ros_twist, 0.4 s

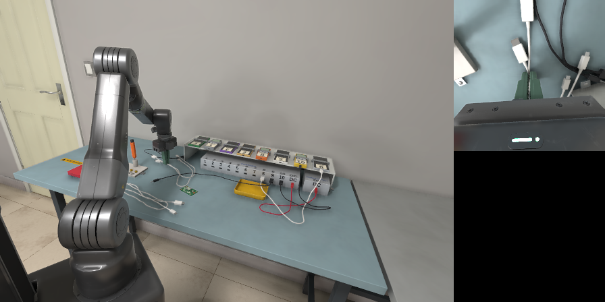R 409 428 14, 0 0 -100, 96 30 0, 3. Base. Camera 44 -508 505, 57 72 -40, 80 -60 5

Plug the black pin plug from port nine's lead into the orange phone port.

twist: {linear: {x: -0.027, y: 0.061, z: 0.051}, angular: {x: 0.06, y: 0.02, z: 0.05}}
gripper: {position: 0.000}
cmd_vel: {linear: {x: 0.000, y: 0.000}, angular: {z: 0.000}}
